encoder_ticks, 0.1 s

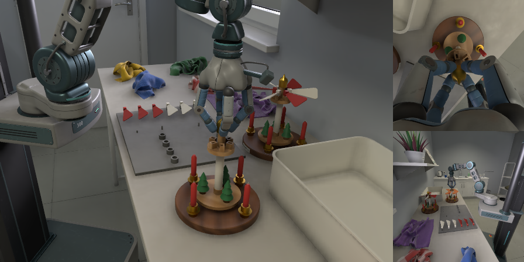R joints 32 -22 24 83 2 73 153, 616 -163 228, 0 -1 -100, -96 -26 1, 19, tips 0 -19 156, 20 0 157, 0 19 157, -18 0 157. Torso joints 581. Base. Camera 683 -854 563, -16 88 -45, 98 19 3
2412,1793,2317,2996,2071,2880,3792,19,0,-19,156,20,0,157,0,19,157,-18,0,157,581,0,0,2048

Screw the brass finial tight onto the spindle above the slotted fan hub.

2403,1807,2316,2997,2070,2880,3861,4,0,-4,148,-8,1,140,0,-8,141,8,1,142,581,0,0,2048
